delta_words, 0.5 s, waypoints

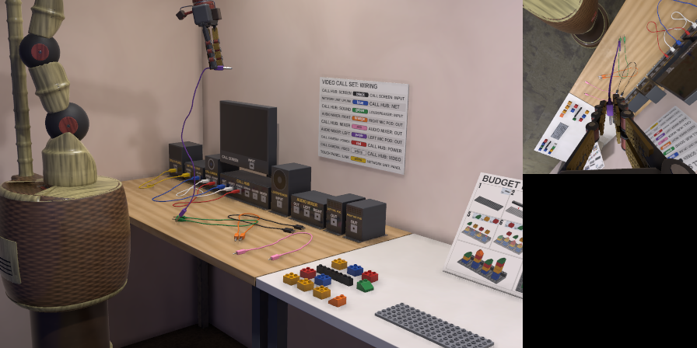R -147 93 2068, 18 98 -5, 24 0 97, 13. Base. Camera 1451, 0 21 98, 100 0 0

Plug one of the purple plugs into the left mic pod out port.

R right 115 down 141 near 36 ccw 8 close 13 B500500500
